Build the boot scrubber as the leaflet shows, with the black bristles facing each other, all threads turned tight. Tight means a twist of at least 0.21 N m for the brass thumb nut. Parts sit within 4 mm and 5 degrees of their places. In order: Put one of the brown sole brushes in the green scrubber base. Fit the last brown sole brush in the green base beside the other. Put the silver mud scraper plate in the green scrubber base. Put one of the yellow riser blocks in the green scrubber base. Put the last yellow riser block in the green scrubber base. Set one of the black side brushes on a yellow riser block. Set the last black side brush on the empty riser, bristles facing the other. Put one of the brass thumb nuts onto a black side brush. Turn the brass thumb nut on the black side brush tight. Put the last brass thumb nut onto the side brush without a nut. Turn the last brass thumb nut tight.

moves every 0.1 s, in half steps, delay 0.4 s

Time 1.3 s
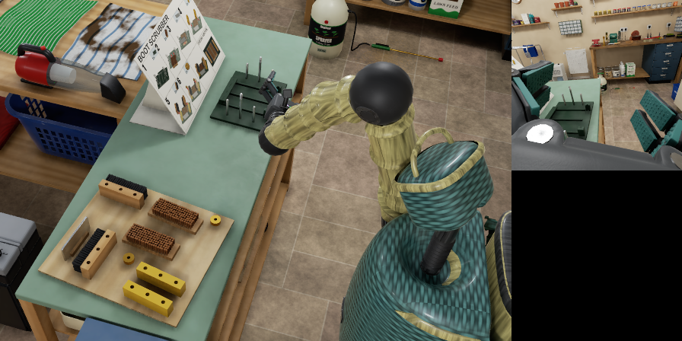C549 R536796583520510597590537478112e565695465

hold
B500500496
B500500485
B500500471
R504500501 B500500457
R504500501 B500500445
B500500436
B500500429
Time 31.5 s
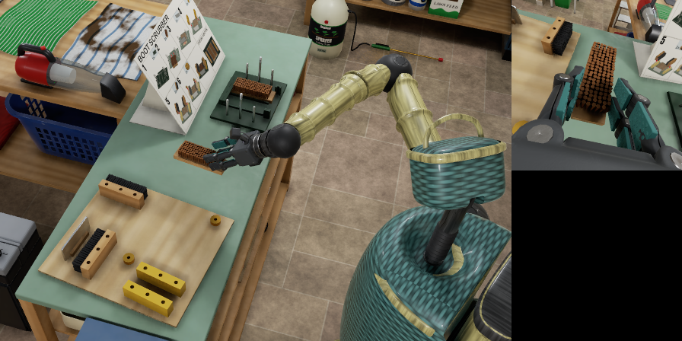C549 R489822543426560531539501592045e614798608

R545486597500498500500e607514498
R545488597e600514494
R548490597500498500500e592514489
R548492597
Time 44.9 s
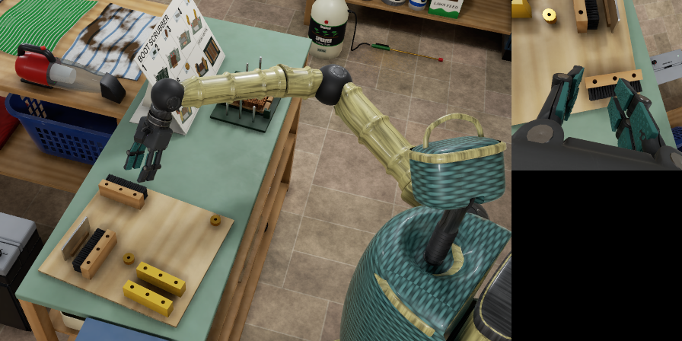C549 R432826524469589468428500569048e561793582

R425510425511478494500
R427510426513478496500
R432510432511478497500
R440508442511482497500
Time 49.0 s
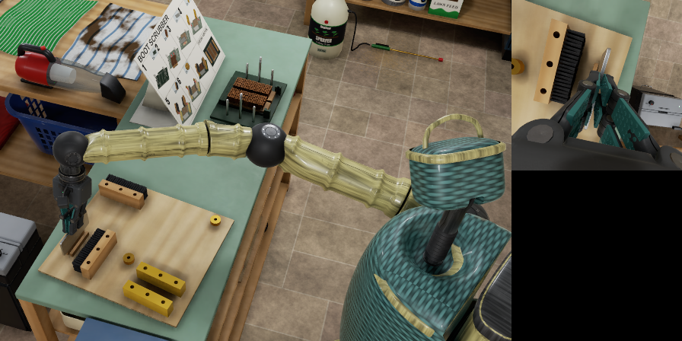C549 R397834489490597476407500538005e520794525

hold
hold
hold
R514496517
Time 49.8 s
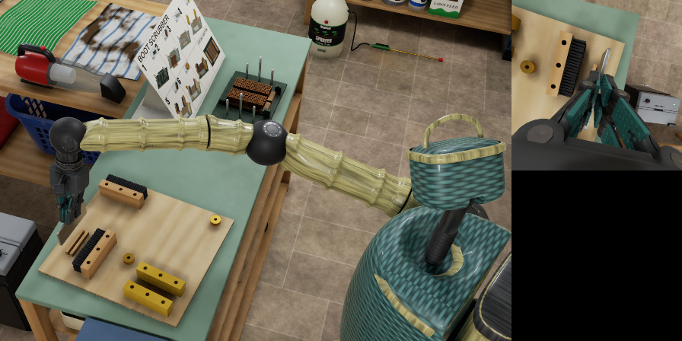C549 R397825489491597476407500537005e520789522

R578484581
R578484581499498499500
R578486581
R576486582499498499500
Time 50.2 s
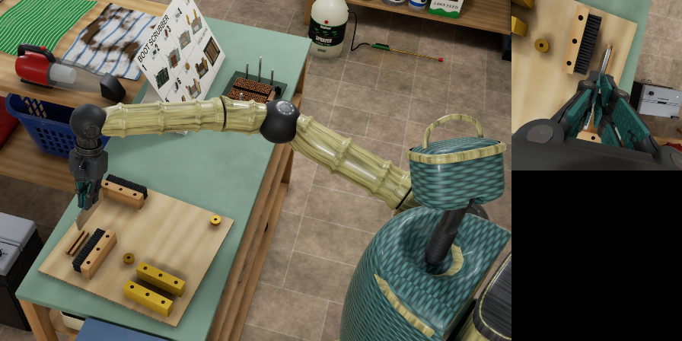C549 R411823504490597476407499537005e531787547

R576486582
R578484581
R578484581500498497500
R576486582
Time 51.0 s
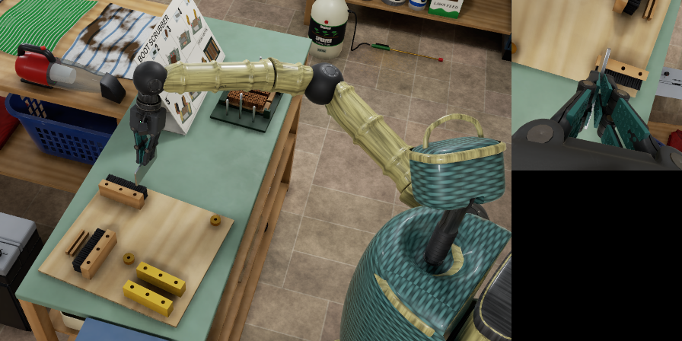C549 R444817539491597476407500536005e563786582

R576486579
R576486579
R575486581500498497500
R576486582e575508531
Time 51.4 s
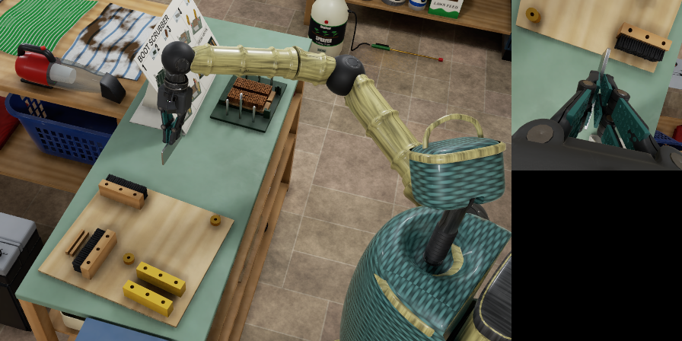C549 R460815557491596475406500535005e580788593

R576488582e573510529
R576490582500498500500e573508526
R575492581e572510523
R576494579
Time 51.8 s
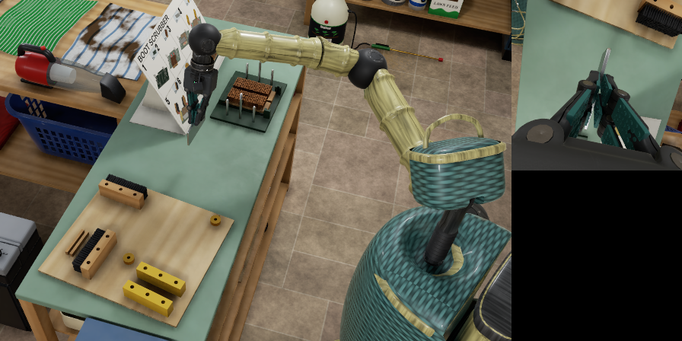C549 R474813572491597475406500534005e592788599

R576496579500498497500
R575494581
R575496581
R575496581
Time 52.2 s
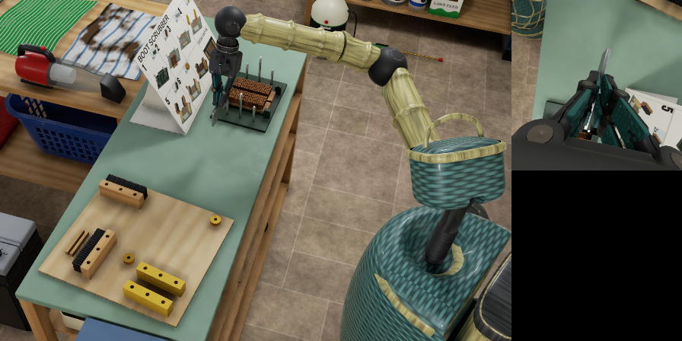C549 R490811590491596475406500533005e608790605

R576496579500498500500
R576496579e565486502
R573498579e558488501
R569500572e548502502
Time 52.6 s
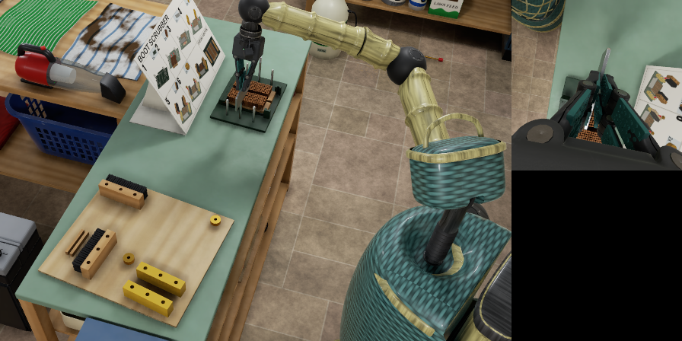C549 R509811609492596475405501532005e627792609

R559512563501498499500
R540538545
R520558522
R506568506
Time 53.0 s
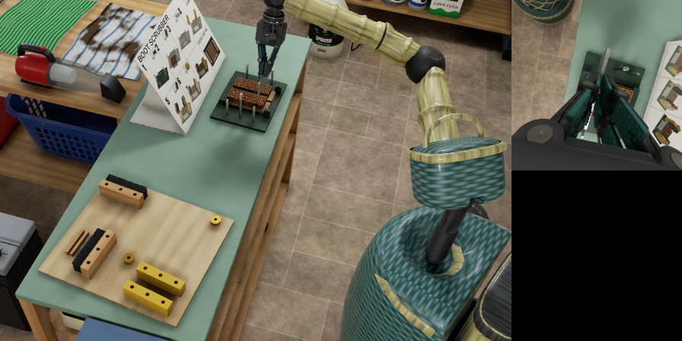C549 R523811625492596475405500532005e637790609

R501566499
R500552497
R499534499
R499516499
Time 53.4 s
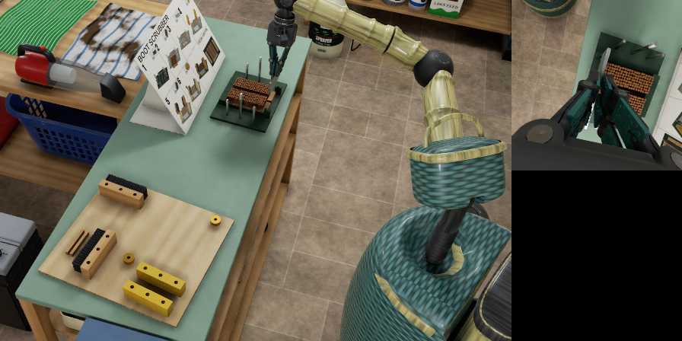C549 R531823633493597475405501531005e645796610

hold
R500496497
hold
hold
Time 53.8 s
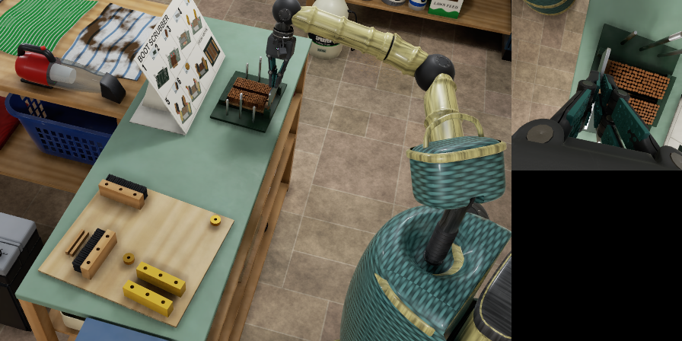C549 R531831633493597475405501531005e646798610

hold
R500496497
R499494496
hold
R500496497
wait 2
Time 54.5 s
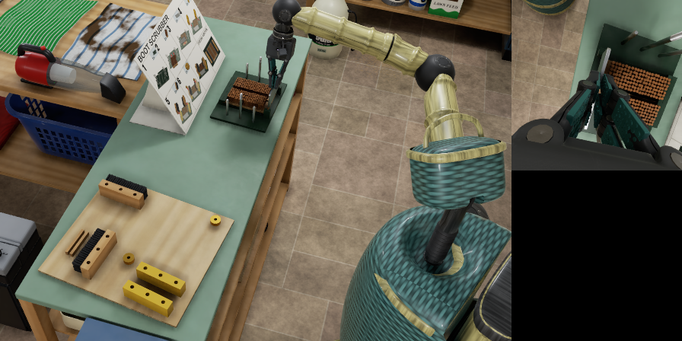C549 R531831633493597475405501531005e647799610

R499500499
R499504499
R499508499500502500500
R499508499
R499506499
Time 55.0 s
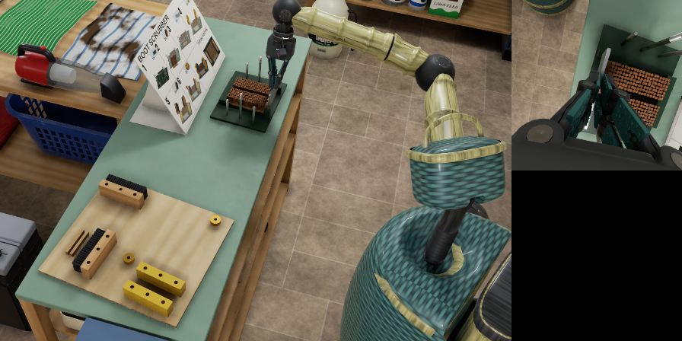C549 R531831633493597475405501531005e647799610

R500504497
R500502497
hold
hold
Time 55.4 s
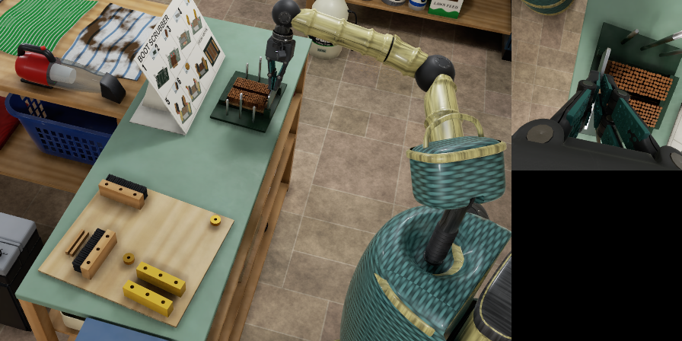C549 R530833633492597475405501532005e647799610

hold
R501508499
R501520499
R499526499e504518501
R499524499
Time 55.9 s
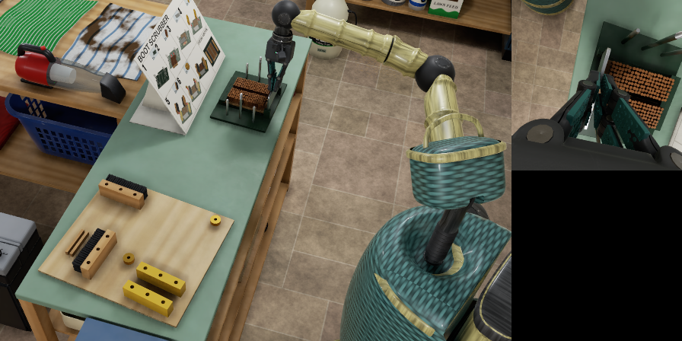C549 R530834633492597475405501532005e647800611

R499518499
R501510499
R501504499
hold
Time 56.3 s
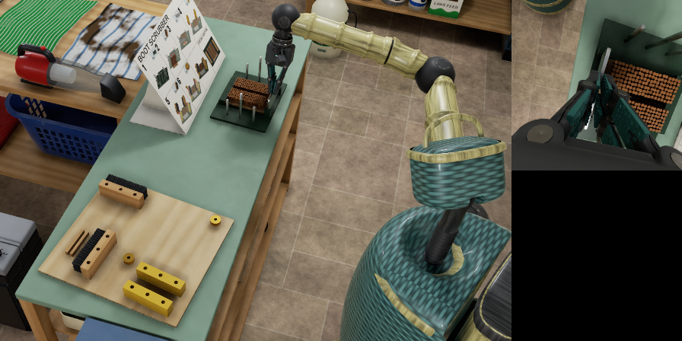C549 R530838633492597475405501532005e647802611

hold
R499500499500500500511
hold
hold
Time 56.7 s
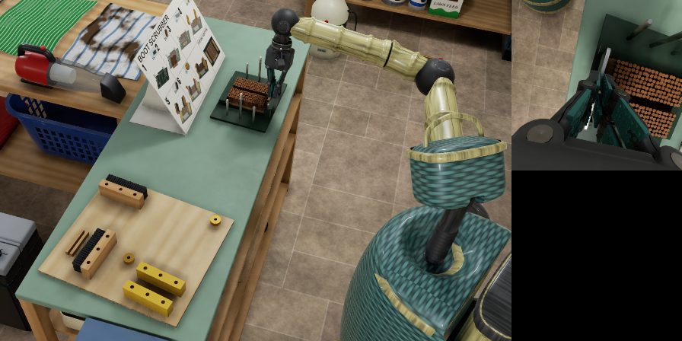C549 R531841633492597475405501532005e648803611

hold
R500488497
R500472497
R500448500
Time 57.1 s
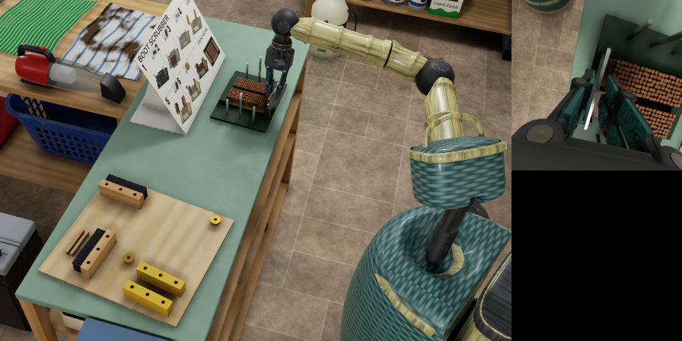C549 R530841633492597475405501532017e648803611

R499426499
R497412494
R494416486499502499500
R487434465497508500540
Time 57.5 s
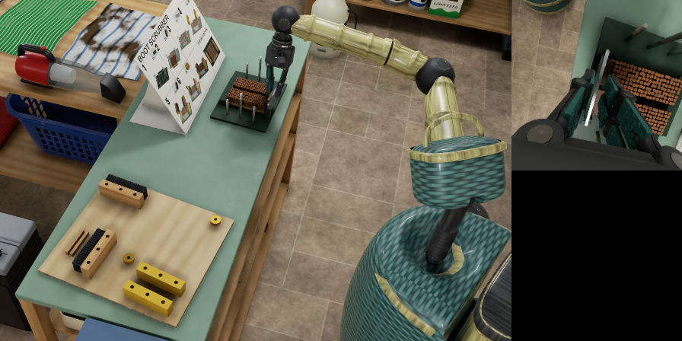C549 R531838633492597475405501532017e648802611

R476466438494516503540e494496500
R468488416492522503540
R462498402490524504532
R459498396490526504500
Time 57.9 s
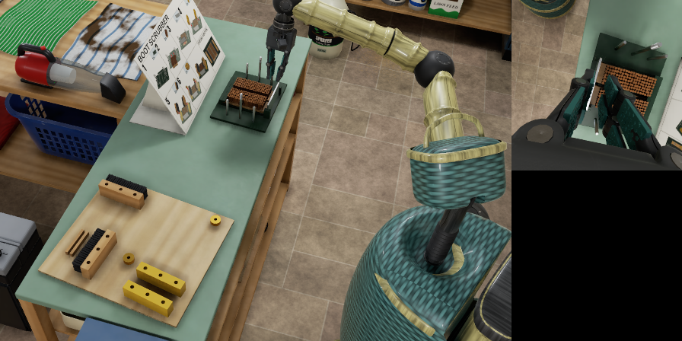C549 R529819629491596474406501534018e645794610

R459500393489526506500
R459502393490526507500
R459502396490528507500e499508501
R459500396489528509500
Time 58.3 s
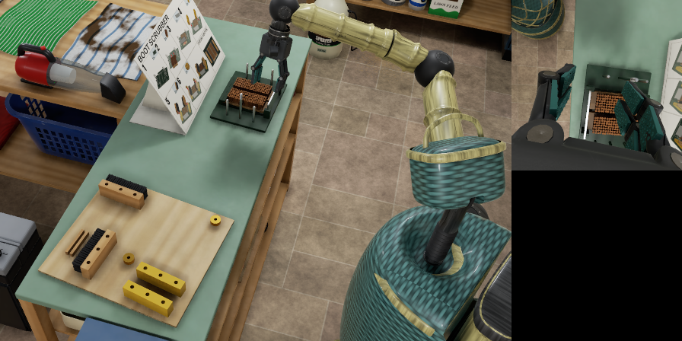C549 R521817610484594471413501550068e645794610

R457504395490526510500
R459504393492526509500
R457504392492526509500
R457506395493526510500
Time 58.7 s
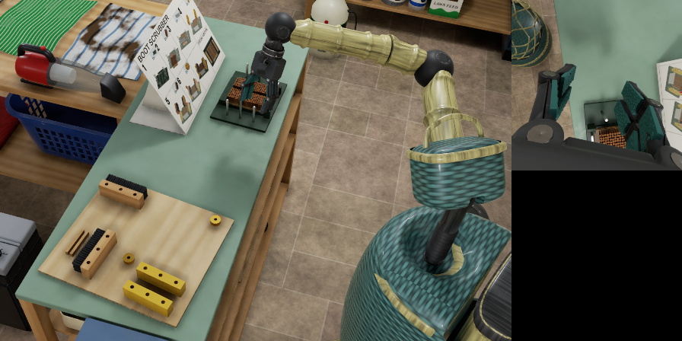C549 R514817590475592470424501565068e644794610

R459510396493528510500e470494499
R459508393492528511500
R457508395492526511500
R457510395495526511500
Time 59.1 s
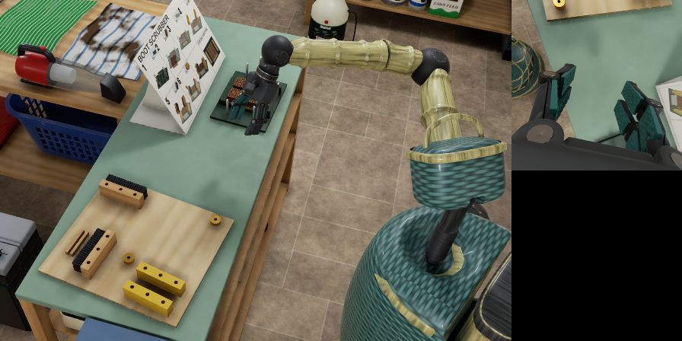C549 R504819565462588471440500580068e639792609

R457510395495526511500e440478490
R457510395495526511500e432478487
R459510396497526511500e423470481
R460510395497526511500e415466476
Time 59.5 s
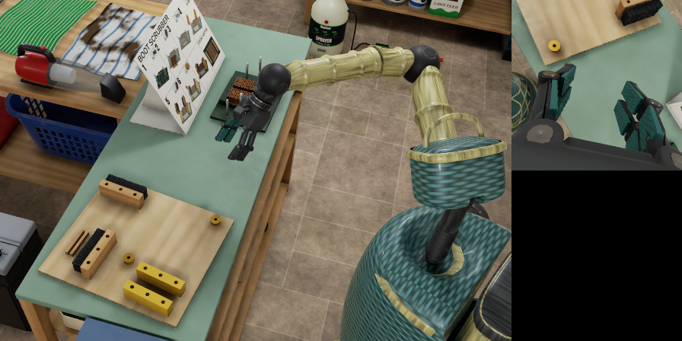C549 R496820545452584475455501589068e633789609

R459510393497526511500e406468470
R457510395497528511500e395468462
R459510396499528513500e389468454
R460510397499526513500e385470444
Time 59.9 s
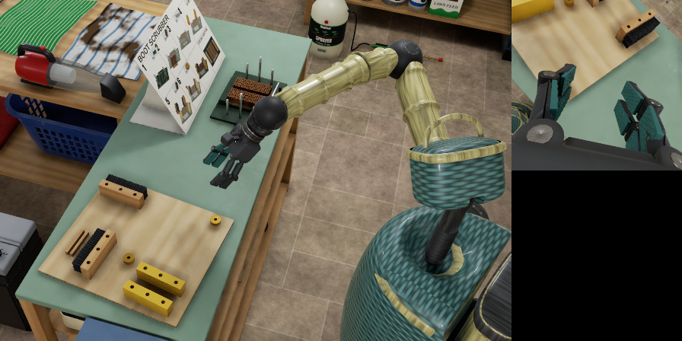C549 R486823520441579485476500597068e613782604

R459510396500526511500e376478435
R459510396500526511500
R459510396500526511500
R460510397503526511500
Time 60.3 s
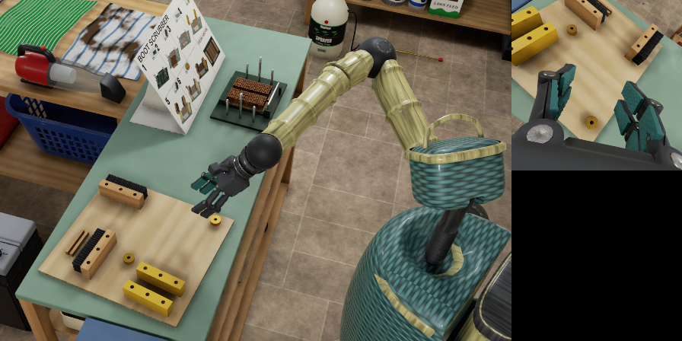C549 R477825498433574497496500600068e589775594

R460510397503526511500
R460510397503526511500
R462510399503526511500e395494379
R462510402504526510500e405496374
